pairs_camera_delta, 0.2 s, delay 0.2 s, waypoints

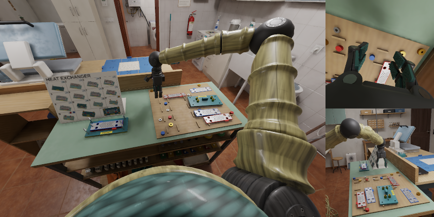R -37 -114 782, 0 71 70, -19 -69 70, 69. Base. Head -19 46. Camera 597, 0 -70 -71

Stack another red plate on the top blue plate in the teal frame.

position x=+95 y=-47 z=+47 rotation rx=+0.8 ry=+1.7 rz=+1.6 | base forward=+0 left=+0 turn_left=+0.0 | head pan=+0.7 tilt=-0.3
